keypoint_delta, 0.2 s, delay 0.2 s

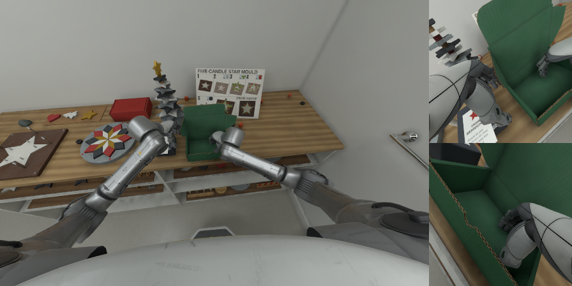R 14 674 465, 0 100 1, -52 -1 85, 69, tips 12 8 134, 25 94 135, 7 93 135, -11 94 132. L -181 564 444, 20 98 2, -12 5 -99, 69, tips 12 -8 134, 24 -93 135, 6 -93 135, -11 -94 131. Base. Head -4 53. Camera 692, 0 80 60, 100 0 0

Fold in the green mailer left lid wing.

R501510500502498494497500502t501503501i500500500m500510502 L529510478515507545492483535t500499500i501503500m500500500r500500500 E501500
